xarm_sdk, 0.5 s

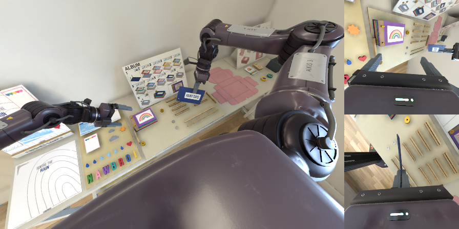R 446 -385 214, -14 28 -95, 81 -52 -27, 1. L 497 21 197, -1 -71 -71, 0 -71 71, 110. Base. Head -31 58. Camera 116 -37 701, 45 -27 -85, -51 -86 0
right.set_servo_cartesian([445.7, -384.6, 214.3, -164.0, -8.8, 54.5])
right.set_gripper_position(9)
left.set_servo_cartesian([497.1, 20.9, 196.6, 135.1, 0.5, -0.8])
left.set_gripper_position(848)
base.move(0.0, 0.0, 0.0)
head.move(-30.8, 58.0)

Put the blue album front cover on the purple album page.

right.set_servo_cartesian([438.0, -281.5, 212.4, -148.0, -8.0, 25.9])
right.set_gripper_position(1)
left.set_servo_cartesian([495.9, -84.1, 196.3, 135.1, 0.3, -0.6])
left.set_gripper_position(850)
base.move(0.1, -0.1, 0.0)
